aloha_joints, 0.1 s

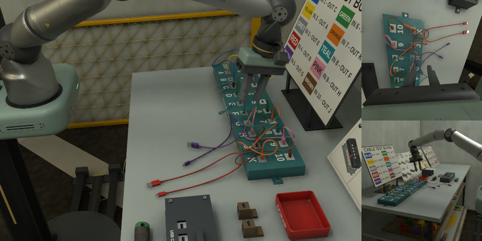R joints 22 56 11 52 -12 86 68, 645 -205 157, -24 0 -97, -96 -17 23, 28. Torso joints 565. Camera 432 -1041 656, 3 83 -55, 100 -7 -5
[0.383, 0.979, 0.188, 0.909, -0.216, 1.499, 1.186, 0.26, 0.565]

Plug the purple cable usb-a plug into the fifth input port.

[0.409, 0.978, 0.235, 0.937, -0.269, 1.539, 0.885, 0.26, 0.565]
